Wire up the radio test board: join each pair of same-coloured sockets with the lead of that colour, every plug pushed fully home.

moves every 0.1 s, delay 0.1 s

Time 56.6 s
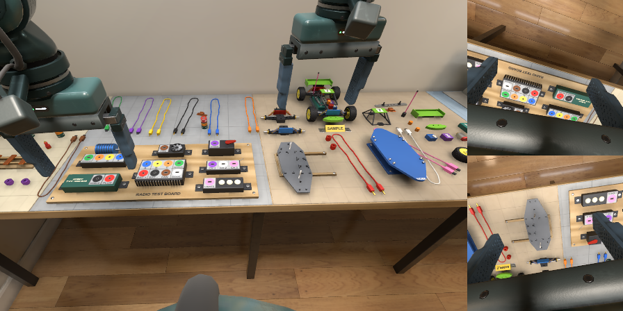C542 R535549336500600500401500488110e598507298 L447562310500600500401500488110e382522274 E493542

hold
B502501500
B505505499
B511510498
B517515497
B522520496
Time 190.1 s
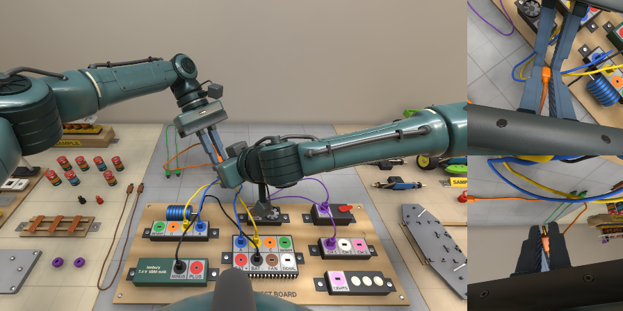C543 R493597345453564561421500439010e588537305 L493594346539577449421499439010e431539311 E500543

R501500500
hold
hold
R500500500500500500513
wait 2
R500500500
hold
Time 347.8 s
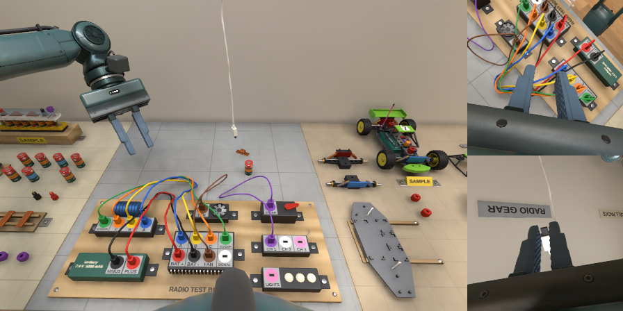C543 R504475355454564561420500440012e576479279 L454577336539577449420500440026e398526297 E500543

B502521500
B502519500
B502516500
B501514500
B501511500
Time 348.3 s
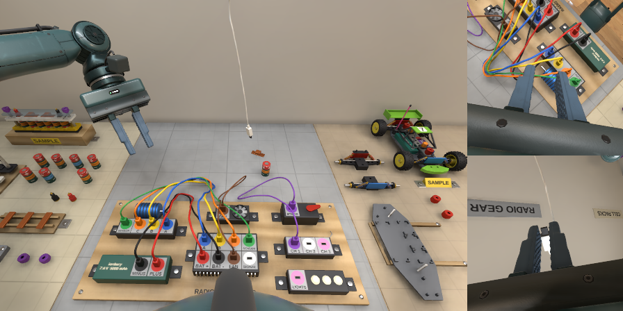C543 R504475355454564561420500440012e576479279 L454577336539577449420501440026e398526297 E500543

B501508500
B500505500
hold
hold
hold
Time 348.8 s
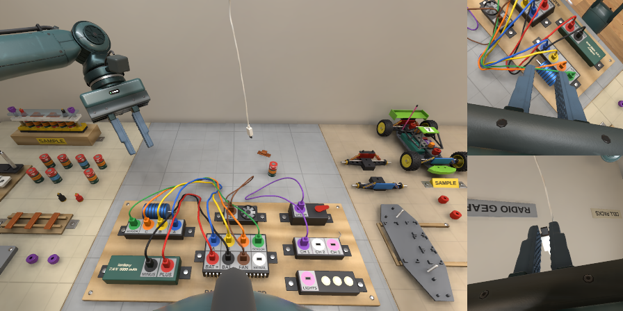C543 R504475355454564561420500440012e576479279 L454577336539577449420501440026e398526297 E500543

hold
hold
hold
hold
hold
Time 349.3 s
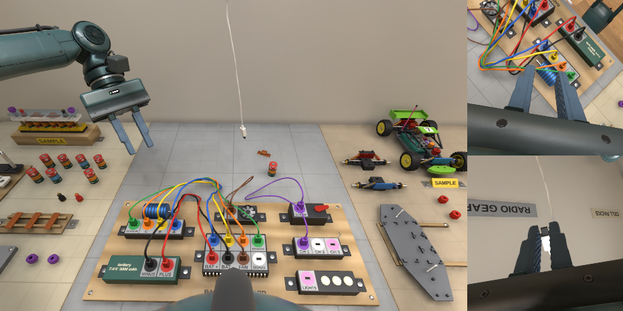C543 R504475355454564561420500440012e576479279 L454577336539577449420500440026e398526297 E500543

hold
hold
hold
hold
hold
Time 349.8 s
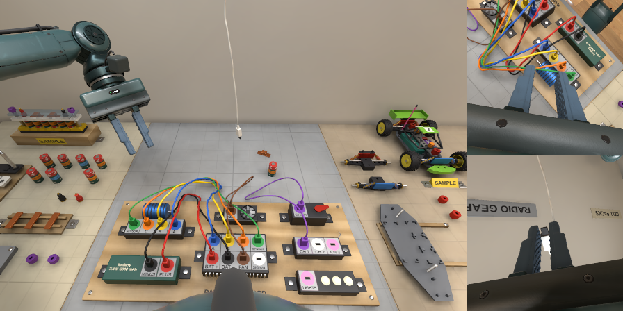C543 R504475355454564561420500440012e576479279 L454577336539577449420500440026e398526297 E500543

hold
hold
hold
hold
hold
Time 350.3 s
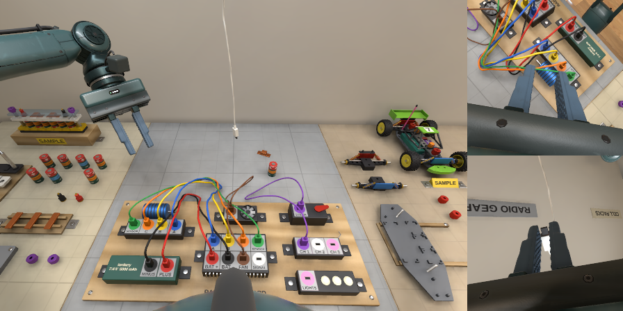C543 R504475355454564561420500440012e576479279 L454577336539577449420500440026e398526297 E500543

hold
hold
hold
hold
hold
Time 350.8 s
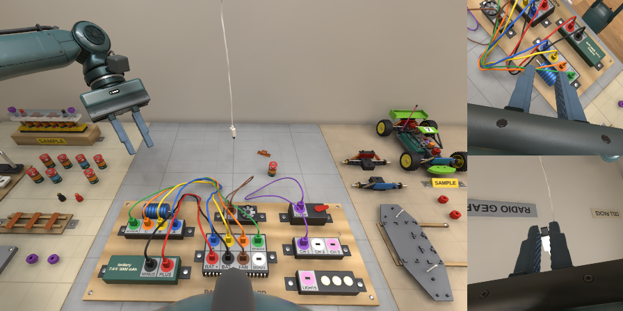C543 R504475355454564561420500440012e576479279 L454577336539577449420500440026e398526297 E500543

R500520500 L502500501
R500541500 L503500501499501500500
R502552501e525511501 L503500501
R501554501e522510500
R500555499e518511502 L500500500
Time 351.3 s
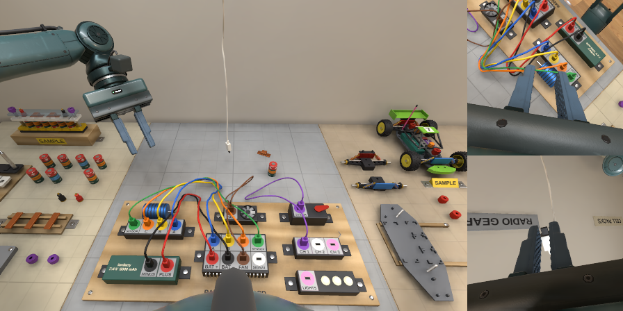C543 R504489356454564562420500440012e583482279 L455577336538576448419500441026e399527298 E500543

R500555499e515512503
R499555499e511511504
R497555498e507508505
R495555497e502506506
R493554496e498505507
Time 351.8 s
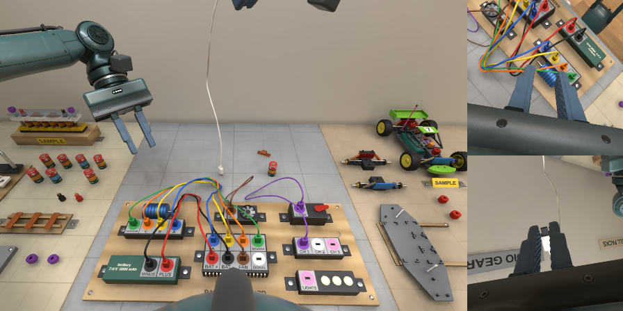C543 R503520355454564561420500440012e591488281 L455577336538576448419500441026e400527298 E500543

R491552494e493504508
R489552492
R487553491
R486552491
R485552491
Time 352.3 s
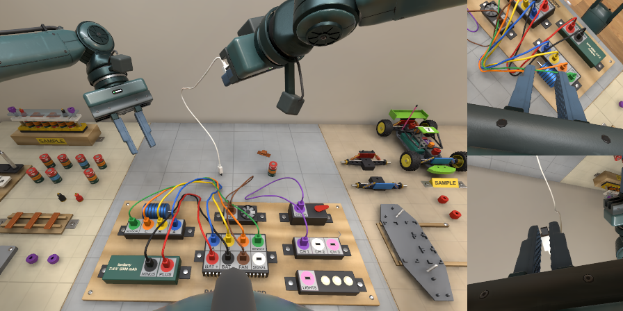C543 R497550351454564561420500440012e587491287 L455577336538576448419500441026e400527298 E500543

R485552490e487529527 L502499501
R485551490e486534526 L510495508
R486550491501501501500e486538525 L520489516
R487548492e486538522 L529485522
R488543492 L535485525
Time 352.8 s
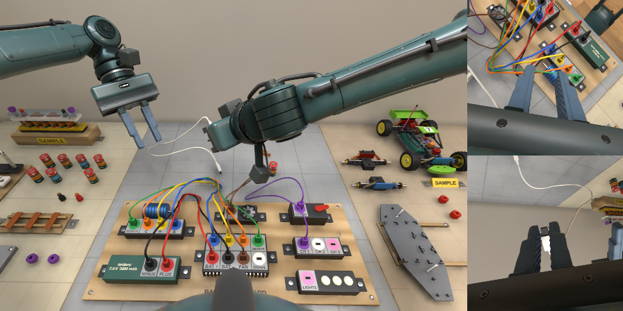C543 R489578346454564561420500440012e579508301 L460574340538576448419500441026e405526301 E500543

R490534493 L540494521
R493523495 L541505514
R496512498 L534519502
L524529492e504509502
L514527489
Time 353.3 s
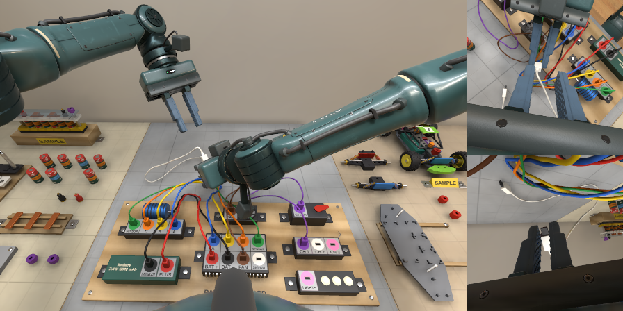C543 R484595343454564562420500441012e574522307 L480574348538576448419500441026e425529309 E500543

L507519490
L503511495
L501503499
hold
hold
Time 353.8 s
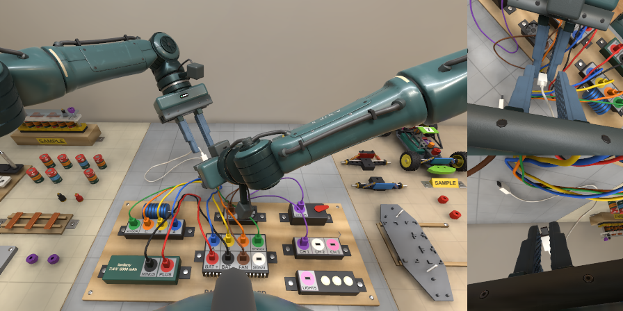C543 R484595343454564562420500441012e574522307 L484583344538576448419500441026e423532309 E500543

hold
hold
L498510501
L497519502
L499520500
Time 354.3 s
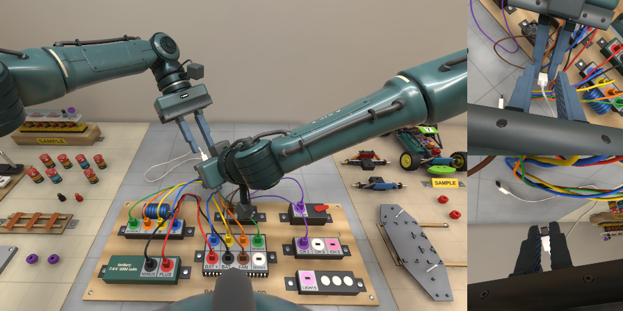C543 R484595343454564562420500441012e574522308 L484585344538576448419500441026e423533309 E500543

L501515498
L501509498
L501503499
hold
L500500500
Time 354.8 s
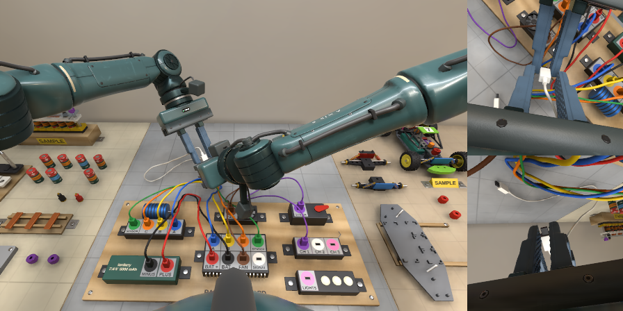C543 R484595343454564562420500441012e574522307 L484592344538576448419500441026e424536309 E500543

L500500500500500501474
hold
L500500500
hold
hold
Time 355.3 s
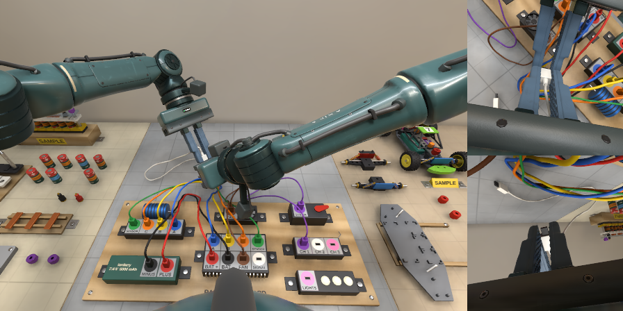C543 R484595343454564562420500441012e574522308 L484592344538577448419499441012e424536310 E500543

hold
R501500500500500500513
hold
hold
hold
